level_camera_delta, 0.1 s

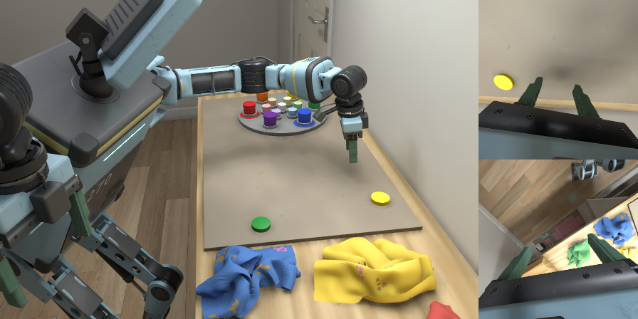R -254 359 366, 0 100 0, 32 0 95, 110. L 280 606 983, 12 99 -1, 10 0 99, 60. Base. Camera 1484, -3 53 85, 100 6 0

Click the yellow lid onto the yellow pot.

R500500500 L517507447500502497500 B500500500
